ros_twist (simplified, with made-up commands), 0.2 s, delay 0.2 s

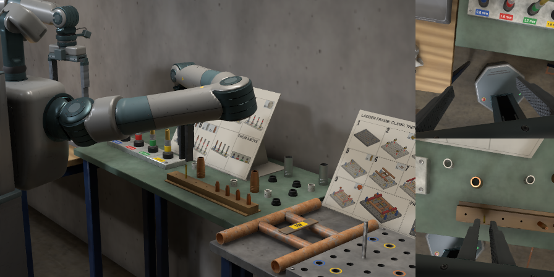R 399 -349 97, 0 0 -100, -30 -95 0, 20. L 384 119 241, 0 0 -100, 0 -100 0, 128. Base. Camera -1234 -1517 757, 80 53 -29, 55 -83 -1

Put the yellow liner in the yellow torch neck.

right_twist: {linear: {x: -0.002, y: -0.003, z: -0.053}, angular: {x: 0.00, y: 0.00, z: 0.00}}
right_gripper: {position: 0.020}
left_twist: {linear: {x: 0.000, y: 0.000, z: 0.000}, angular: {x: 0.00, y: 0.00, z: 0.00}}
left_gripper: {position: 0.128}
cmd_vel: {linear: {x: 0.000, y: 0.000}, angular: {z: 0.00}}
